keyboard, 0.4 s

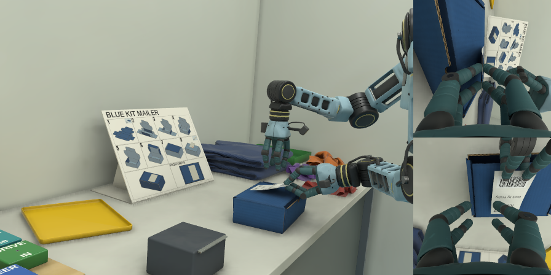R 226 253 1243, 0 100 -1, -47 0 -88, 35, tips 18 -26 131, 19 26 131, -19 26 131, -19 -26 131. L 261 290 1155, -84 31 44, -27 -95 14, 0, tips 18 7 132, 19 -6 131, -19 -7 131, -19 6 131. Base. Camera 392, 1 15 99, 100 -6 0

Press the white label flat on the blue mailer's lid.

R> a23 f47 s37 L> d1 f4 s2 k1 l3
